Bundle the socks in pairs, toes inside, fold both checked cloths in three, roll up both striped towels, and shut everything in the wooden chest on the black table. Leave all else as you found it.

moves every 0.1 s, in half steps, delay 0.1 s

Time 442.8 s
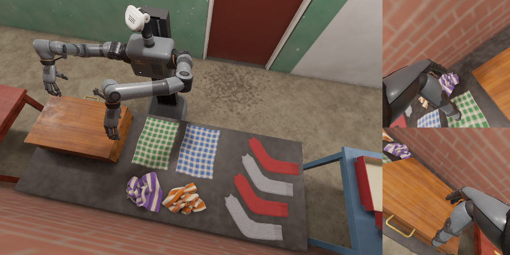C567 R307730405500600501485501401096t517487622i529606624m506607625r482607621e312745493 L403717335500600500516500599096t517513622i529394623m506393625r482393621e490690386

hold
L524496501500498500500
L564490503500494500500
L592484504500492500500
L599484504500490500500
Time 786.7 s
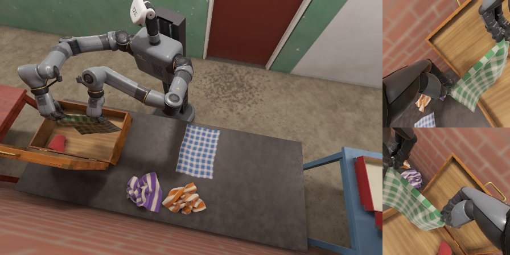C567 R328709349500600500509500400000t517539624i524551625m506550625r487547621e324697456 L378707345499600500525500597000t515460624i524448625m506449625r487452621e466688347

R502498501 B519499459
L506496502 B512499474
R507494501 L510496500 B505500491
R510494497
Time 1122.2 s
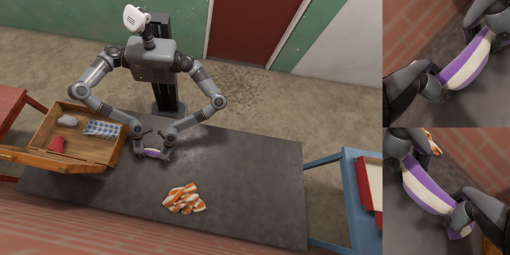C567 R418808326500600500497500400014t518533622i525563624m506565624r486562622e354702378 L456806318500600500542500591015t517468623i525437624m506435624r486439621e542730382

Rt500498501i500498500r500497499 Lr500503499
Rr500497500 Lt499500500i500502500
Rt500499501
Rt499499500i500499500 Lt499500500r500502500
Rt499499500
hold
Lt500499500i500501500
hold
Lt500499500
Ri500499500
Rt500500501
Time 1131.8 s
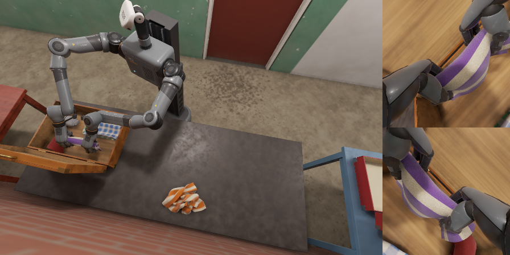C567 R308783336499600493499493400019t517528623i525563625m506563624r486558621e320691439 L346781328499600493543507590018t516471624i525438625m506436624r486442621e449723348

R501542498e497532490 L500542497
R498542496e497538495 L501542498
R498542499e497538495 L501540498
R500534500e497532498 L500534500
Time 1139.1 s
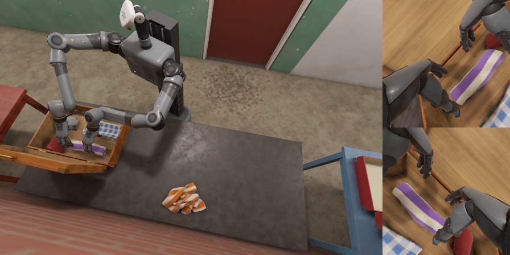C567 R312776342499600496495496400092t516492623i529601625m506601625r483601621e317689448 L350773332499600496547504588092t517508624i528400625m506399624r483399621e453720345

R500500497
hold
hold
R502498501
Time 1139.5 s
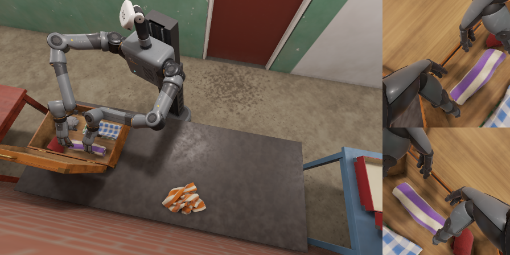C567 R312776342499600496495496400092t516492623i529601625m506601625r483601621e317689448 L350774332499600496547504588092t517508624i528400625m506399624r483399621e453720345

hold
R500498500
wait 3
R523484503503506500500t500506500i499494500m500495500r500495500 L527484491503506500500t500494500i500505500m500506500r501506500
R546468506504514498500t500512500i499488500m500489500r501490500 L553470481504512498500t500489500i499510500m500511500r501512500
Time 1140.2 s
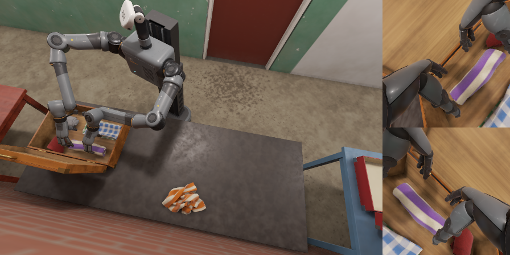C567 R313775342499600497495497400092t516492623i529601625m506601625r483601621e317688448 L350773332499600496547503588091t517507624i528400625m506399624r483399621e455719344

R558458508504516498500t500512500i499488500m500488500r501489500 L568462475504514498500t500489500i499510500m500512500r501513500
R559460509506516499500t500511500i499488500m500488500r501489500 L570462476504514498500t500490499i499510499m500512500r501512500
R557462509506516499500t500512500i499488500m500488500r501489500 L567462477505516497500t500489499i499510499m500512500r501512500e575470486
R555464508504516498500t500505500i500498500m500499500r501493500 L564464477505516497500t500489500i499510500m500510500r500505500e571466490
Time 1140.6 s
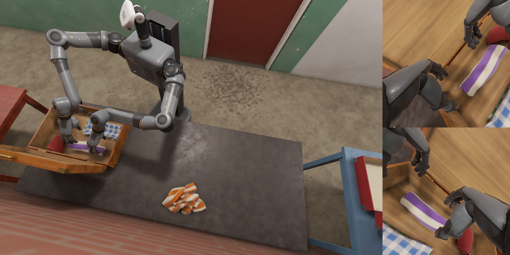C567 R325767343500600500483500401063t517507624i527585625m506587625r484588621e318684450 L364766327500600499556501583064t517494624i527413625m506413624r484414621e472715340

R555464508504514498500t501518498i499492499m500496499r501494500 L563462476505514497500t500493500i500502500m500502500r500504500
R557464509506514499500t500502500i500497500m500496500 L567464477505514497500t501481498i499509499m500505499r500503500
R558462508506514499500t500502500m500495500r500496500 L567464477504514498500t500498500i500503500m500502500
R553466507506514499500t500499500i500499500m500499500 L560466479504514498500t500491499i499508500m500505500
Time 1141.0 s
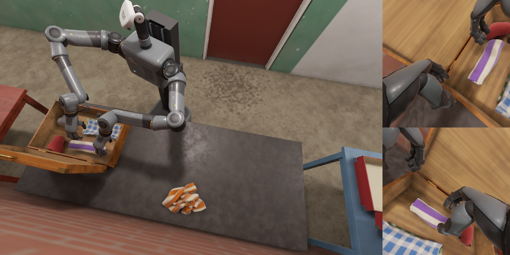C567 R337759345501600503472503404045t517518623i526578624m506581624r484580621e320680450 L378758323503600502565497576041t518479623i526422624m506421624r484420621e487709341

R532480505t500499500m500498500 L536478487t499507501i500499501m500500501
R512494502501504498500 L511492496
hold
Ri500501500 L498500499
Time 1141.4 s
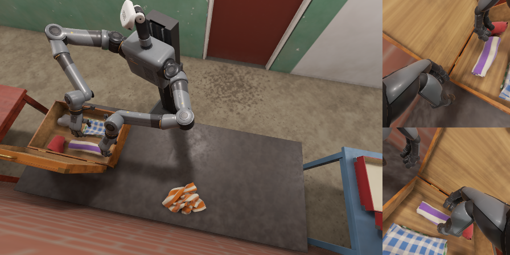C567 R343755346502600505466505406045t517516623i526577624m506578625r485578621e321678449 L385754320503600504569495573043t517483624i526423625m506422625r485422621e492707341

hold
hold
R500498500 L503500500
L503500500
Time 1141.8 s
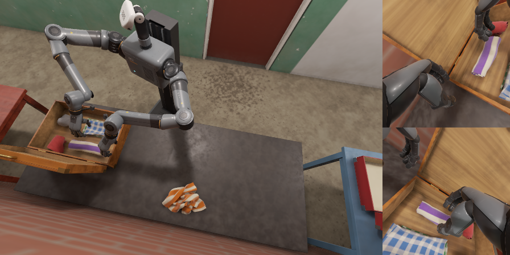C567 R343755346502600505466505406046t517516623i526578624m506578625r485578621e321678449 L385754320503600504569495573045t517484624i526423625m506422625r485422621e492707341

hold
hold
hold
B500500503
B500500510
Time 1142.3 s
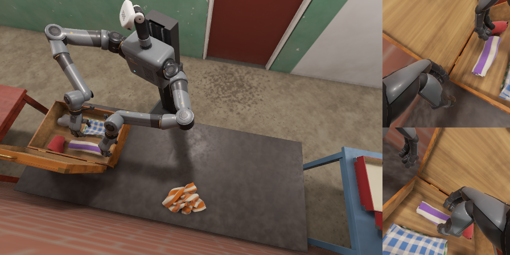C567 R342755346502600505466505406046t517516623i526578624m506578625r485578621e321678449 L385754320503600504569495573045t517484624i526423625m506422625r485422621e493707341

B500500521
R503500500 L501500498 B500500533
L505500497 B500500543
R504500498 B500500551
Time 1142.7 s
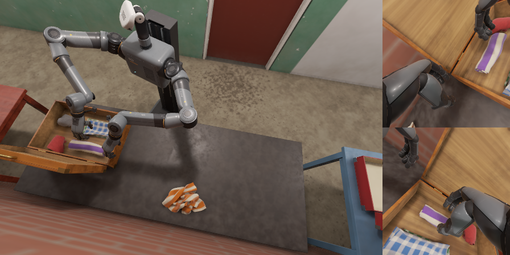C567 R350755339502600505473505404046t517516623i526578624m506578625r485578621e322678438 L395754316503600504563495577045t517484624i526423625m506422625r485422621e503707346

R504500498 B500500559
R503500500500498500500 B500500566
B500500572
L503500500 B500500577
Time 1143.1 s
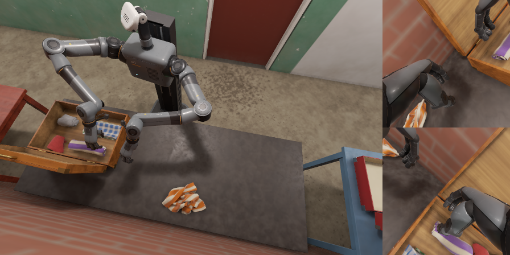C567 R374756324501600505492505401046t517516623i526578624m506578625r485578621e329678415 L422754310502600504548495587045t517484624i526423625m506422625r485422621e523707360

B500500580
R503498500 B500500581
B500500581
B500500580
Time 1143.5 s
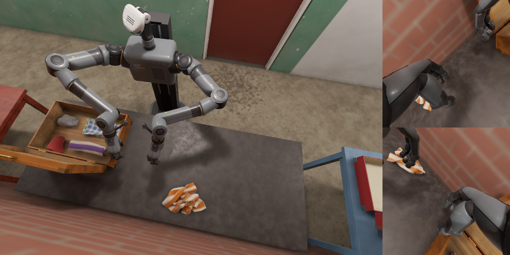C567 R408755312500600505515505401046t517516623i526578624m506578625r485578621e343678390 L458754309501600505526495596045t517484624i526423625m506422625r485422621e545707382

B500500577
B500500571
R499500502 B500500564
B500500558
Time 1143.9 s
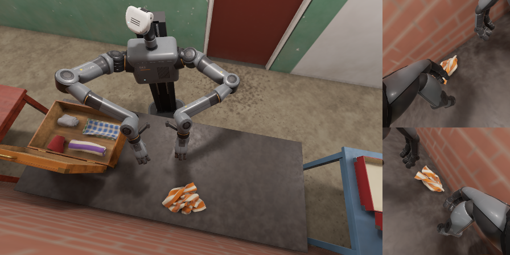C567 R442755308498600505537505407046t517516623i526578624m506578625r485578621e360678370 L491754316500600505505495600045t517484624i526423625m506422625r485422621e559707406

L497498500 B500500550
R497500500 B500500539
L497500500 B500500529
R496500499 L496500499 B500500518
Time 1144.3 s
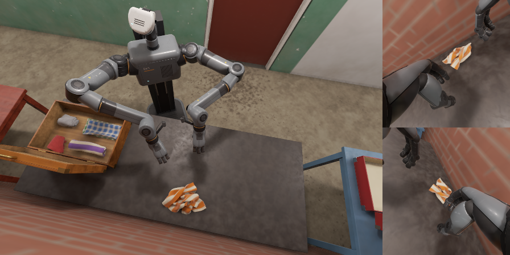C567 R463755310497600505549505413046t517516623i526578624m506578625r485578621e372678360 L511754325499600505491495599045t517484624i526423625m506422625r485422621e565707421

B500500508
R496500499500502500500
hold
L498500499
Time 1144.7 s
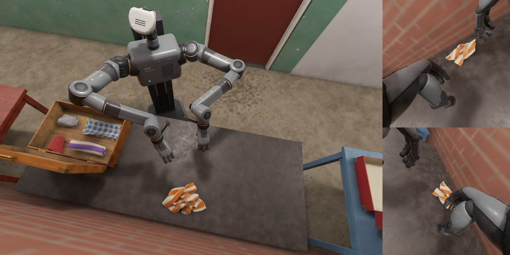C567 R466756310497600505550505414046t517516623i526578624m506578625r485578621e373678359 L513754326499600505488495599045t517484624i526423625m506422625r485422621e566707422

hold
hold
hold
hold
B508500500
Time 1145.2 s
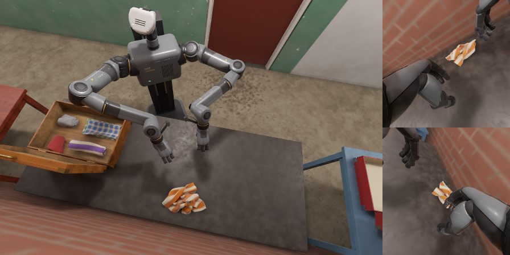C567 R466756310497600505550505414046t517516623i526578624m506578625r485578621e373678359 L513754326499600505488495599045t517484624i526423625m506422625r485422621e566707422

B521500500
B536500500
B546500499
B551500499
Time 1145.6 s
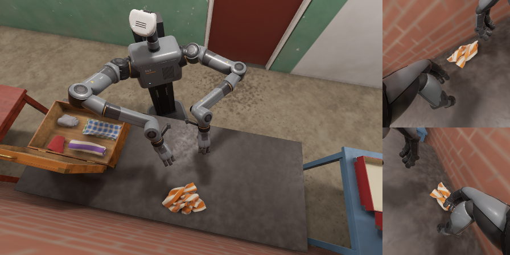C567 R469755300498600504550505414046t517516623i526578624m506578625r485578621e377678347 L516754316500600504488496599045t517484624i526423625m506422625r485422621e570707409

B549500499
B540500500
B527500500
B512500500
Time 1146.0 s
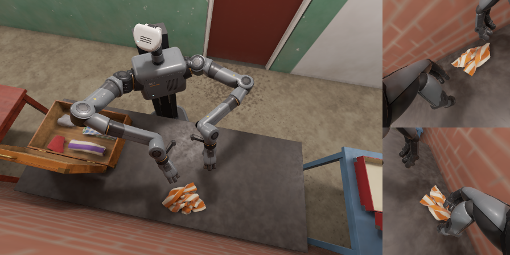C567 R475756281497600505550506414046t517516623i526578624m506578625r485578621e382678330 L523755297499600505489495599045t517484624i526423625m506422625r485422621e575707392

hold
hold
hold
hold
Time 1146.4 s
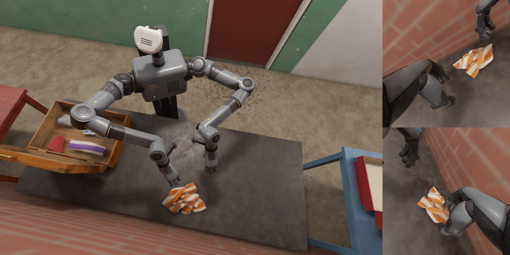C567 R475755280497600504550505414046t517516623i526578624m506578625r485578621e383678330 L522754296499600505489495599045t517484624i526423625m506422625r485422621e575707392

hold
R484512488500506500500 L495516491
R469524478498510499500 L487530484497500500500
R461530472497512498500 L483538479
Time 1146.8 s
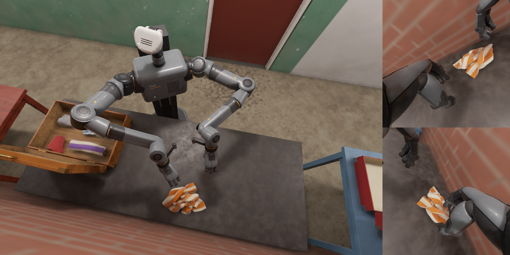C567 R473757278497600505548505412046t517516623i526578624m506578625r485578621e381680330 L522756295499600505489495599045t517484624i526423625m506422625r485422621e574709390

R461532469497514498500 L485538478498500499500
R464530469497514500500 L485538478496500499500
R464530471497514500500 L486538479
R464530471496512499500 L488538480
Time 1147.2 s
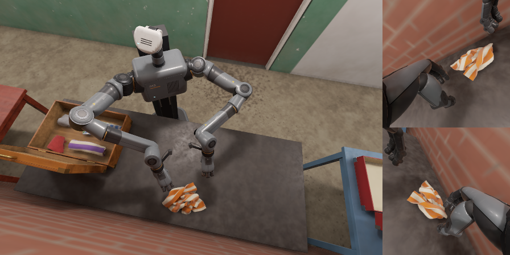C567 R465764272498600503539503408046t517516623i526578624m506578625r485578621e378684330 L519765290500600503489497599045t517484624i526423625m506422625r485422621e571714386

R461532472497512498500e492510501 L486536479497502500500
R461532469498514499500e493512499 L485538478496502499500
R466526473498512499500e493516499 L487536482
R480516484498508499500 L493522489
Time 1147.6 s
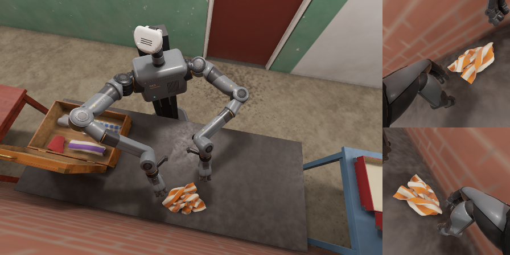C567 R457771265500600501530501405046t517516623i526578624m506578625r485578621e376687330 L516773285500600501489499599045t517484624i526423625m506422625r485422621e568719382

R494506495
hold
hold
hold
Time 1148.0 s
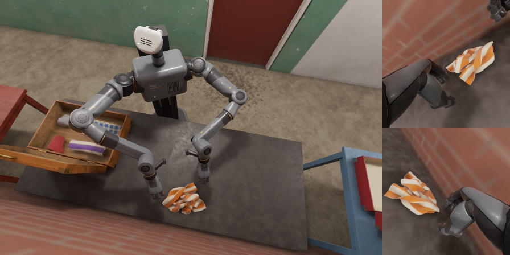C567 R455772264500600500528500404046t517516623i526578624m506578625r485578621e376688330 L515775284500600501489499599045t517484624i526423625m506422625r485422621e568719382

hold
L497500498
R500500500 L497500498
hold
